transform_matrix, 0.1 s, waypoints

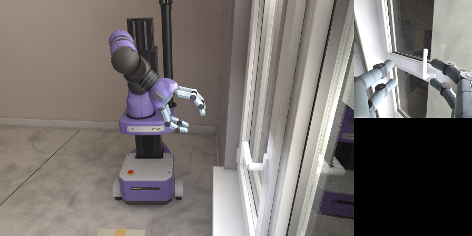R 691 263 897, 9 74 -66, 6 66 75, 60, tips 18 -38 147, 18 38 147, -18 37 147, -18 -37 147. Camera 1383 235 1204, -91 -2 -40, -2 100 -2
matrix: -0.994 0.061 0.089 0.691 0.108 0.662 0.742 0.263 -0.014 0.747 -0.665 0.897; gripper: 0.060; thumb: 0.018 -0.038 0.147; index: 0.018 0.038 0.147; middle: -0.018 0.037 0.147; ring: -0.018 -0.037 0.147

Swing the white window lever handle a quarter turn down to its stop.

matrix: -0.992 0.067 0.107 0.730 0.126 0.572 0.810 0.329 -0.007 0.817 -0.576 0.862; gripper: 0.061; middle: -0.018 0.038 0.147; ring: -0.018 -0.038 0.147
